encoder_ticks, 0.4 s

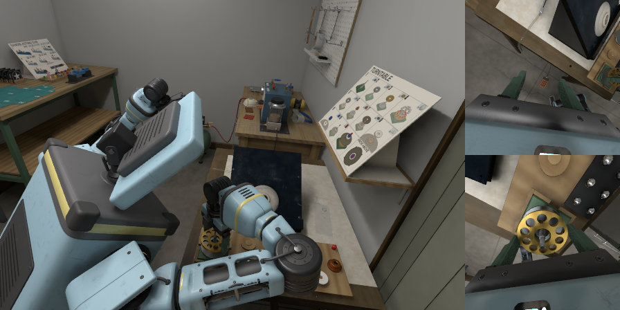R joints 140 36 -95 128 101 -86 92, 390 -115 78, -1 0 -100, -2 -100 0, 94. L joints 122 52 -38 115 93 -115 35, 484 272 280, 38 -19 -91, -42 -91 1, 65. Torso joints 261. Base. Camera 26 -569 756, 58 64 -51, 77 -63 8
3636,2455,969,3501,3200,1070,3100,94,3432,2634,1617,3353,3107,739,2445,65,261,0,0,2048

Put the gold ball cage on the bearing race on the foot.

3634,2454,968,3501,3197,1071,3101,85,3432,2635,1618,3354,3107,739,2445,65,261,0,0,2048
